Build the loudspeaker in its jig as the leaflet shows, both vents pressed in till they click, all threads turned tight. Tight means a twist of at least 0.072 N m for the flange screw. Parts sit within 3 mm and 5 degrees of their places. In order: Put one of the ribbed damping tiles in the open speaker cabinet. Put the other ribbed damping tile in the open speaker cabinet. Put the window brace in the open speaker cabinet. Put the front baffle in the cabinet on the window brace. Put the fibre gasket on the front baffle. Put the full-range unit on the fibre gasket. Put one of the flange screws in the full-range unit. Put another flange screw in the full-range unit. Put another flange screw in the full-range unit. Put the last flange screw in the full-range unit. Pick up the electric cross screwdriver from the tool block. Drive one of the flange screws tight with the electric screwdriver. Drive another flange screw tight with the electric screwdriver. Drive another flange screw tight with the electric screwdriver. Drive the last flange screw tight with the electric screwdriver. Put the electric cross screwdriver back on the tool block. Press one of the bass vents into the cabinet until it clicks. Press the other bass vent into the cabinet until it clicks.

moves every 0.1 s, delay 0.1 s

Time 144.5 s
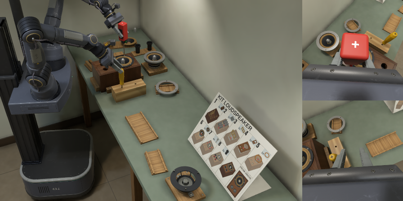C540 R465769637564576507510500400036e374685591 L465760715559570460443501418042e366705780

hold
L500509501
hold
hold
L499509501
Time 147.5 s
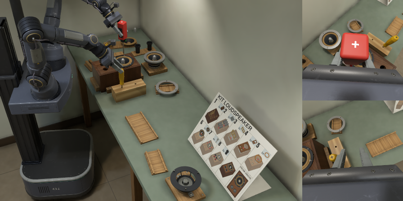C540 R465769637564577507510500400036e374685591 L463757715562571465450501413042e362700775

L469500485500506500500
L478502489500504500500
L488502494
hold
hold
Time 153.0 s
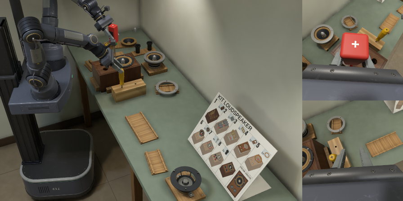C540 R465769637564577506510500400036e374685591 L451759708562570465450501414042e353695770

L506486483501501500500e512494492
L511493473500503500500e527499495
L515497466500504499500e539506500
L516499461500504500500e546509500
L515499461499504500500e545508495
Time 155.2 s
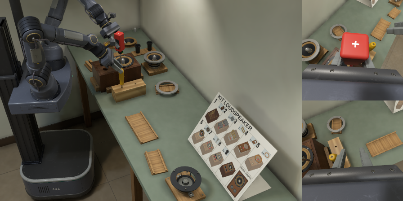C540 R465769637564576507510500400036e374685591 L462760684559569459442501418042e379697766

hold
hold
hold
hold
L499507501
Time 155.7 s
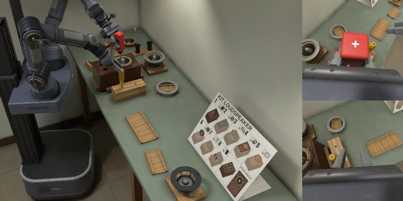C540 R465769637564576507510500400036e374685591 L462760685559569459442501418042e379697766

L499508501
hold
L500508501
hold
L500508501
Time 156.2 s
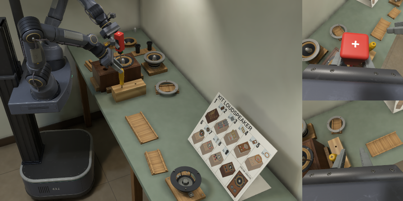C540 R465769637564576507510500400036e374685591 L462760684560569459442501418042e379697766

hold
L500508501
hold
L500508501
L500509501
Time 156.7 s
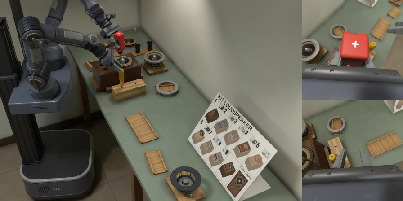C540 R465769637564576507510500400036e374685591 L462760684559569459442501418042e379697766

hold
hold
hold
hold
hold
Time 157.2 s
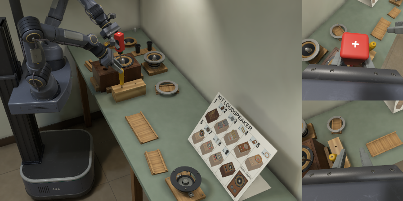C540 R465769637564576507510500400036e374685591 L462761684559569459442501418042e379697766

hold
hold
hold
hold
hold
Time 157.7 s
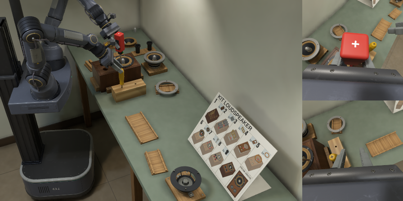C540 R464769637564576507510500400036e374685591 L462761685560569460444501417042e378697765

hold
R495504491500500499500 L499504501
R490509481500500498500 L499500501
R486513474500500497500 L499500501501498501500
R483515471500500497500 L499499501501496501500
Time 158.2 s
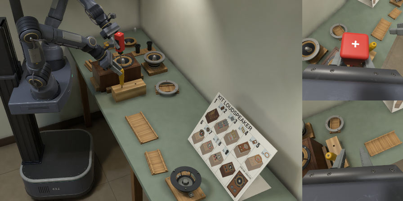C540 R463771633565576506510500400036e371685591 L462761685560569459443501418042e378697766

R484513474500500498500 L499499501500494500500
R488510481500500498500 L499497501500495500500
R493506489 L500489499
L502482496501502500500
L508485489500508500500
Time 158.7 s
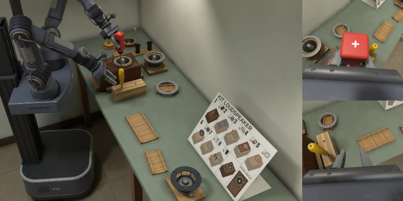C540 R457777622568573507510500400036e363684591 L463758684562570464449501414042e378695763

L515493482499513500500
L519498478499516500500
L519500476500518499500
L518503475500519499500
L518507475499518500500
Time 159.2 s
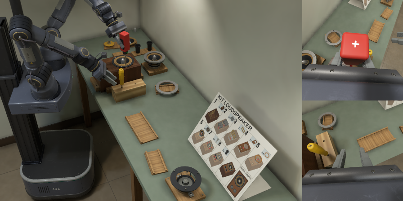C540 R457777622568573507510500400036e363684591 L471756674550570449428501430042e398710767

L519510476499518500500
L518513478499518500500
L515523481500515499500
L511531485500511499500
L504530492500506500500
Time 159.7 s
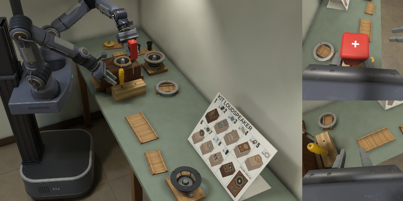C540 R457777622568573507510500400036e363684591 L481766663532570436411500455042e416730763

L501526498
L499520501
L498516501
L498509501
hold
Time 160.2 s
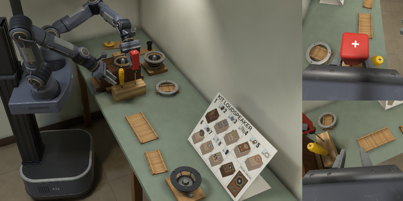C540 R457777622568573507510500400036e363684591 L482777661530570435409500458042e418735763

hold
L499498500
hold
hold
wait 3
L499508500
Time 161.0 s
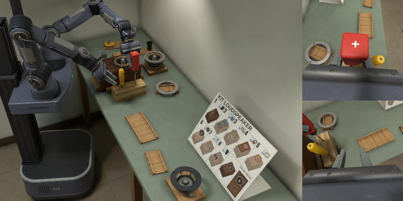C540 R457777622568573507510500400036e363684591 L482778661530570435409500458042e418735763

L499519500
L499526501
L499525501
L498520501
L498514500
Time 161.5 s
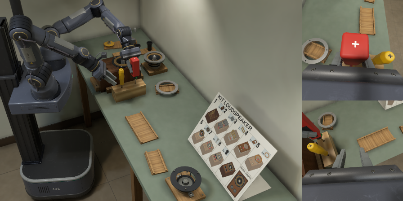C540 R457777622568573507510500400036e363684591 L482790661530570435409500458042e420740764

L498506500
L499501500
hold
hold
L499499500500501500522
hold
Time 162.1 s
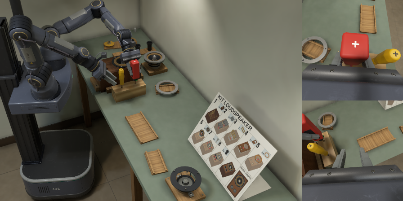C540 R457777622568573507510500400036e363684591 L482792661530570435409500458042e420741764

hold
hold
hold
hold
hold
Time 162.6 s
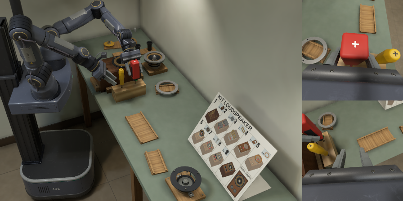C540 R457777622568573507510500400036e363684591 L482792661529570435409500459064e420742764

hold
hold
hold
hold
L495491508
L491481517
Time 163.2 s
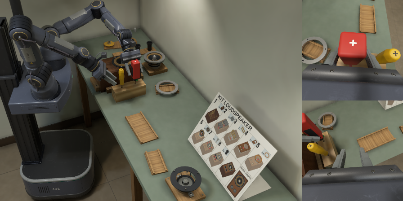C540 R457777622568573507510500400036e363684591 L482792661529570435409500459064e420742764

R498499501 L489470523
L489463522
L493455514500499500500
L497452510500498500500
L500465519500492500500
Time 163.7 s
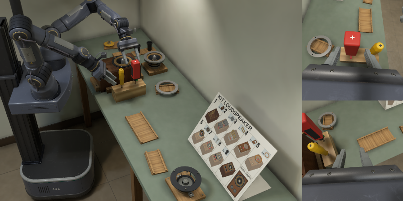C540 R457777622568573507510500400036e363684591 L478773671530570435409500458064e411731771

L502484534500486500500
L502500542500482500500
L502509544500481500500
L503513544500481500500
L503514544500481500500
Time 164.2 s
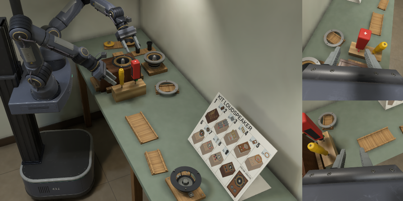C540 R457777622568573507510500400036e363684591 L479769688545570444422500437064e399723777

L502514545500481500500
L502513544500482500500
L502513545500481500500
L502513544500481500500
L501513545501481500500
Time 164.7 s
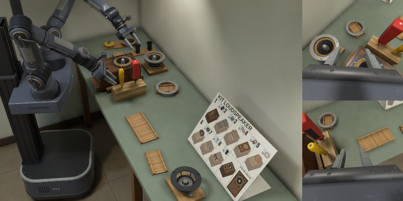C540 R457777622568573507510500400036e363684591 L481776711561569462448499414064e385712779

L501513545501481500500
L501513546500481500500
L500513545500481500500
L500513545500481500500
L500513546500480500500
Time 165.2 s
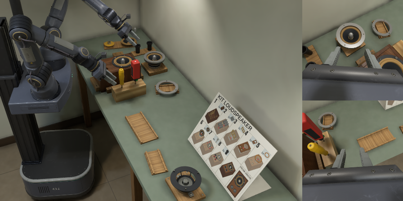C540 R457777622568573506510500400036e363684591 L482785738571570488484500401064e379702772

L500514546500480500500
L500513545500481500500e503510509
L500513545500481500500
L499513545500481500500
L499513544501481500500
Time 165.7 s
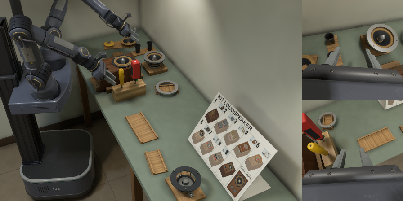C540 R457777622568573507510500400036e363684591 L482791760571570510515499401064e380705774

L499514539501483500500
L499517527500488500500
L498518512500494500500
L498512504
hold
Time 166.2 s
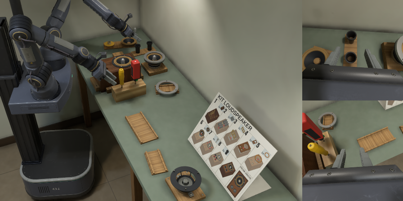C540 R457777622568573506510500400036e363684591 L482800777566570528540500408064e384711779

hold
hold
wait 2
L500499499
hold
hold
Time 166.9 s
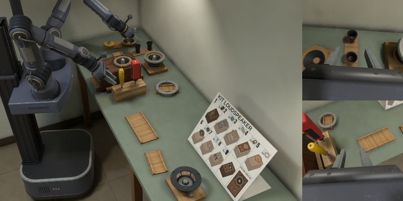C540 R457777622568573506510500400036e363684591 L482801777566570528540500408064e384712779

hold
L498511500
L498524500
L498528500
L499522500
L499511500
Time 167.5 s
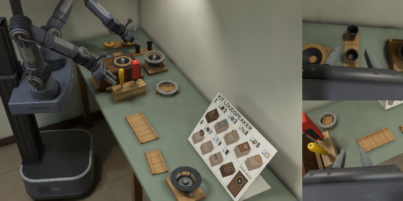C540 R457777622568573506510500400036e363684591 L482810777566570528540500408064e388719783

L499503499
hold
L499499499500500500460
L499499500500500500460
L499499500500500500460
hold
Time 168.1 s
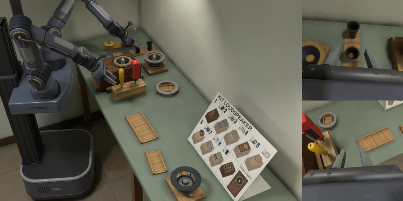C540 R457777622568573506510500400036e363684591 L482812777566570528540500408064e388720783

hold
L499499499500500500460
L499499499500500500490
L499499499500500500490
L499499500500500500490
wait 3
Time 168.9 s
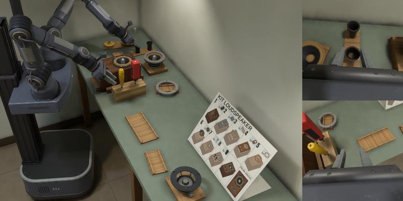C540 R457777622568573506510500400036e363684591 L481812777565570528540500408040e388720783

hold
L499486499
L499471499
L499456499e484470486
L499448498
L495447490500501500500
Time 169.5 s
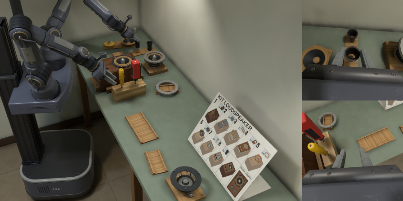C540 R457777622568573506510500400036e363684591 L481796777565570528540500408040e382709777

L490452479500503500500
L483465465500504500500
L478479454500505500500
L476487449500506500500
L475489448500507500500
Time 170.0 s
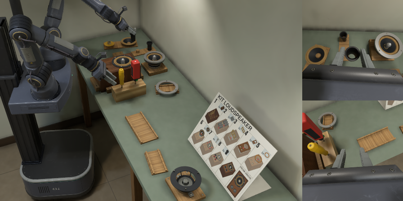C540 R457777622568573506510500400036e363684591 L473780758568570523533500405040e372695767

L475490447500507500500
L475491449500506500500
L475491449500506500500
L475490448500506500500e494494491
L476490448499506500500e497496493
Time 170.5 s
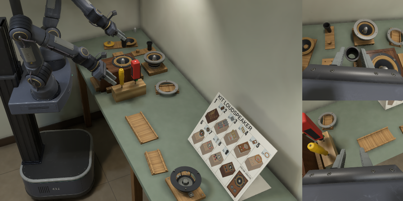C540 R457777622568573506510500400036e363684591 L460775730570570516521500402040e367690760

L475491449499506501500
L475493449500506501500
L475496448500507500500
L475501447500507500500
L475505449500506500500
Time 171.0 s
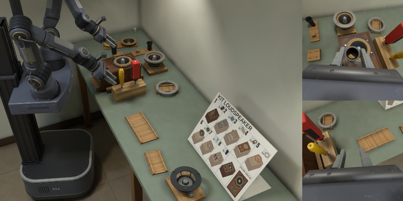C540 R457777622568573506510500400036e363684591 L448772705571570508511500401040e369689756

L476508449500506500500
L478510454500506500500e543510480
L484515468
L492518485499502500500
L496513495
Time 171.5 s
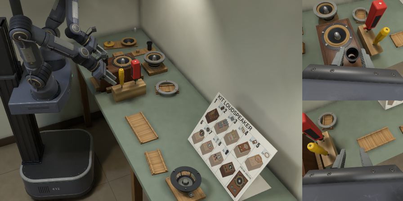C540 R457777622568573506510500400036e363684591 L438778683571570502502500400040e389693748

hold
hold
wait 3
L499500501
hold
L499500501
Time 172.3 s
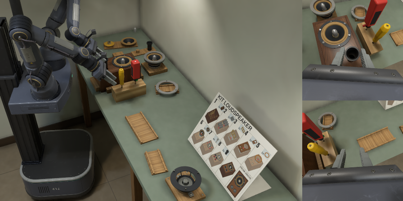C540 R457777622568573507510500400036e363684591 L437780683571570501502500400040e393694746

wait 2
L499503501500500499500
L499506500500500497500
L499507500
L498506500
L498506500
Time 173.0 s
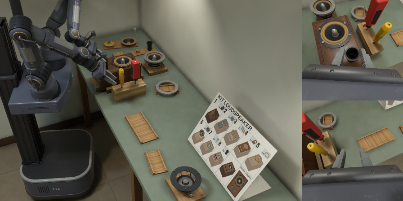C540 R457777622568573507510500400036e363684591 L438783683573568501502500400040e395695745

L499505500
hold
L499500501
hold
hold
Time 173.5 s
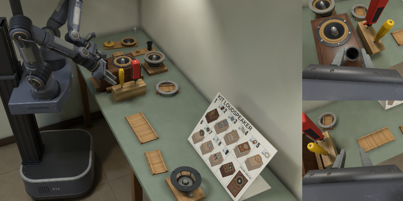C540 R457777622568573507510500400036e363684591 L437785683573568501502500400040e397696744

L499506500
L499513500
L499516500
L499515500
L499515500
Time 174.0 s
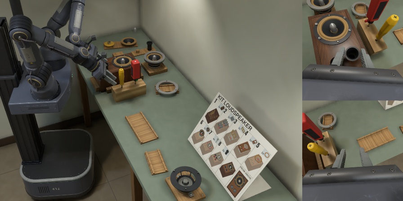C540 R457777622568573507510500400036e363684591 L438791683573568501502500400040e403700741

L499514501
L499509501
hold
hold
hold
L499503500
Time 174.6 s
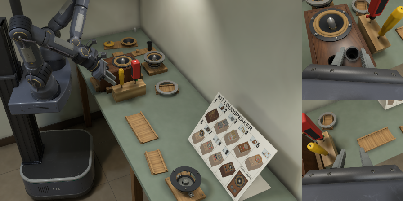C540 R457777622568573507510500400036e363684591 L438795683573568501502500400040e407703739

L499507500
L499510500
L498514501
hold
L499512501
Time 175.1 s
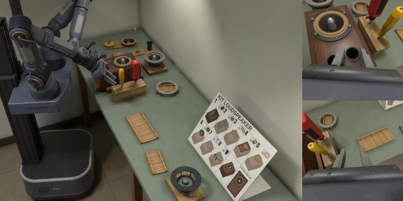C540 R456777622568573507510500400036e363684591 L437796683575566501502500400041e409704737

L499507501
L499503501e499502507
L499502501e500502506
hold
hold
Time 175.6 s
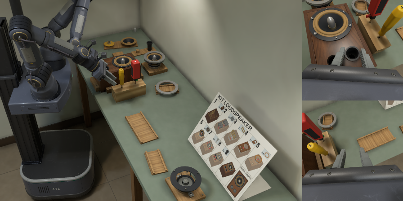C540 R457777622568573507510500400036e363684591 L438796683574568501502500400041e409704739

hold
L499500501
L499498501
L499497501
hold
hold
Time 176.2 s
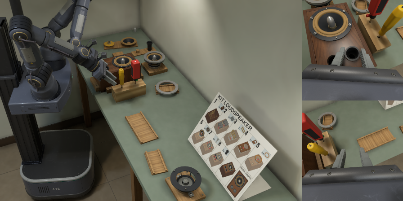C540 R457777622568573507510500400036e363684591 L438796683573569501501500400041e408704739

L499498501
L499500501500500499510
L499500501500500499507
hold
hold
hold
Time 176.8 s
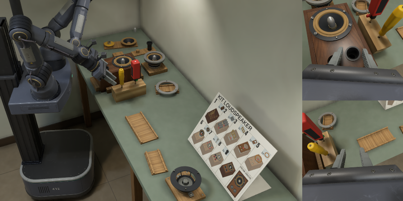C540 R457777622568573507510500400036e363684591 L438796683573568501502500400048e408704739

hold
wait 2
L500486502
L503475506500500500514
L512476522
L522485537500501500500
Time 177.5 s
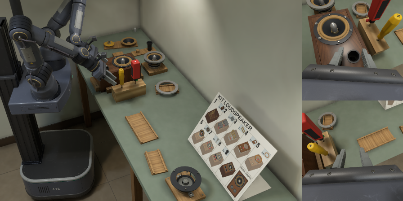C540 R457777622568573507510500400036e363684591 L440789687573568501501500400048e399698746

L528490547500502500500
L529492547
L529493548500502499500
L529495548500502499500
L528498548
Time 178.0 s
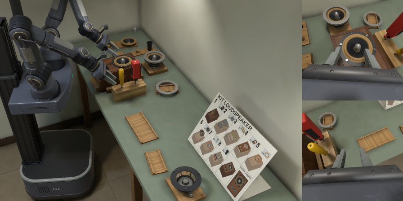C540 R457777622568573507510500400036e363684591 L456785712574568498498500400062e378694761

L530501548500501500500
L530504548500502499500
L529506547500502499500e500511517
L528507547500502499500
L528508547
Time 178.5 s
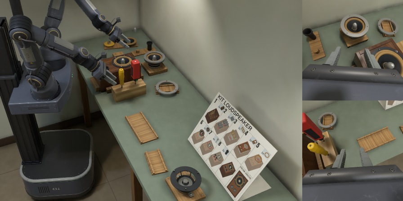C540 R457777622568573507510500400036e363684591 L470787735574567496495500400062e375696766

L528508546500501499500
L529507546500502500500
L529507546500502500500
L530505546e528504485
L529507547501501499500e529511493
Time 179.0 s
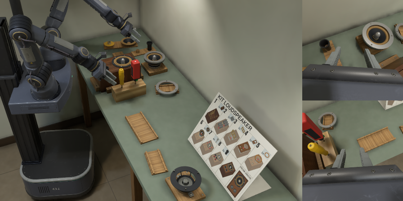C540 R457777622568573506510500400036e363684591 L486792760574567493492499400062e383700766

L528508549501501499500
L528507546500502499500
L525509543
L517513528
L508517514
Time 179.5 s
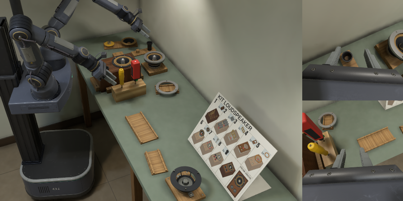C540 R457777622568573506510500400036e363684591 L501797784574567492489500401062e398709765

L502512504
hold
hold
hold
hold
hold
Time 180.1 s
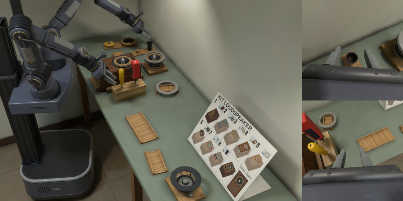C540 R457777622568573506510500400036e363684591 L502801786574566492489500401062e401714767

L499499499
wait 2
L499512499
L499524499
L498527500
L499521500
L499511499
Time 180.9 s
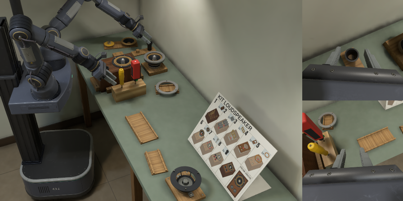C540 R457777622568573506510500400036e363684591 L502810786574566492489500401062e402719771

L499504499
hold
L499499499500501500460
L499499499500501500460
L499499499500500500460
